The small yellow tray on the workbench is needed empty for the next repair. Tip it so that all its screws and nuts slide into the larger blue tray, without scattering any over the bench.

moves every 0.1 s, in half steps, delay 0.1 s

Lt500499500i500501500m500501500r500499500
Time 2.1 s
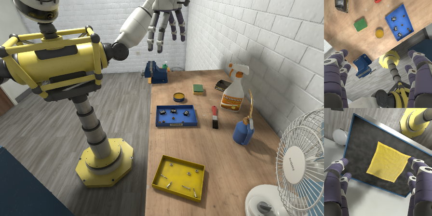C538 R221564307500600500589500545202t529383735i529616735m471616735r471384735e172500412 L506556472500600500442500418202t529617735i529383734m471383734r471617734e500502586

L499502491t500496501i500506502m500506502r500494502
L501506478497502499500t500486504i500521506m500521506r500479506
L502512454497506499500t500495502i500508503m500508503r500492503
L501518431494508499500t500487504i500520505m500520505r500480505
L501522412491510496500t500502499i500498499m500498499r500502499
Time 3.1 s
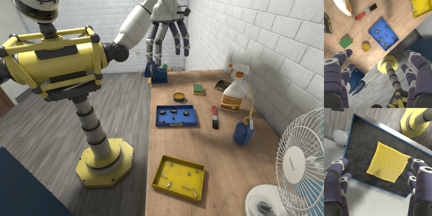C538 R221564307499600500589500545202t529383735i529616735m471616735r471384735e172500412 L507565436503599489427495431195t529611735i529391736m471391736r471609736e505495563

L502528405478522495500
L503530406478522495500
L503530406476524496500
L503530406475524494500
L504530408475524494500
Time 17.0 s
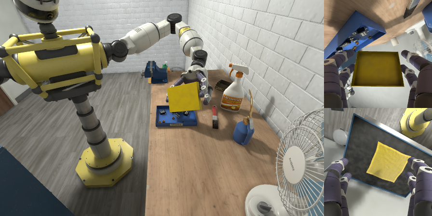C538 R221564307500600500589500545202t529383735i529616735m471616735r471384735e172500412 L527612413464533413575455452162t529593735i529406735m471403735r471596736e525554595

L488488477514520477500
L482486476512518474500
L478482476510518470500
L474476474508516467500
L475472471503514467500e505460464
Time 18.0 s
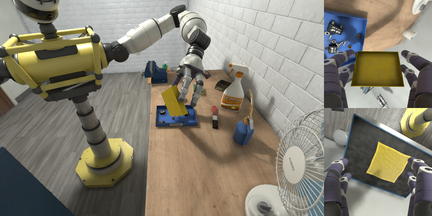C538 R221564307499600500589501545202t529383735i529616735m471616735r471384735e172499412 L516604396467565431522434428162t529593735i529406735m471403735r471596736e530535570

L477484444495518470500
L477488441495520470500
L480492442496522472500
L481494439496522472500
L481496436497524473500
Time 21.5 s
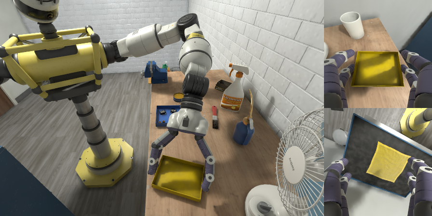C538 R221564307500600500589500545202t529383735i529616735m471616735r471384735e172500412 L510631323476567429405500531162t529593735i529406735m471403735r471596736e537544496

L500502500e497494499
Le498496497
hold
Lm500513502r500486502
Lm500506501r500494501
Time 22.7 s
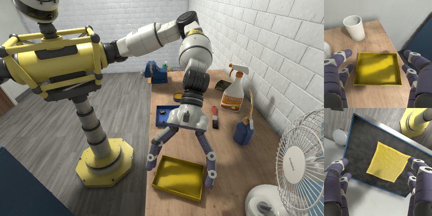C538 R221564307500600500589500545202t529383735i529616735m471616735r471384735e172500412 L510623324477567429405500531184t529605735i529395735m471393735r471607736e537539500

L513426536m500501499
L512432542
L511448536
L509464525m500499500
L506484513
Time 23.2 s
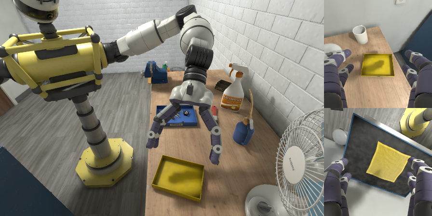C538 R221564307500600500589500545202t529383735i529616735m471616735r471384735e172500412 L513605334477567429405500531186t529606735i529394735m471395734r471605735e537534511

hold
hold
hold
hold
hold
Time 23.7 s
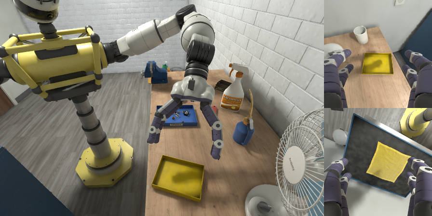C538 R221564307500600500589500545202t529383735i529616735m471616735r471384735e172500412 L514604335477567430405500531186t529606735i529394735m471394735r471605735e537535512

hold
hold
hold
hold
hold
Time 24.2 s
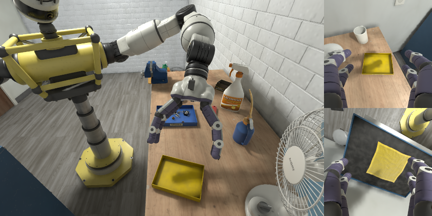C538 R221564307500600500589500545202t529383735i529616735m471616735r471384735e172500412 L514604335477567430405500531186t529606735i529394735m471394735r471605735e537535512

done
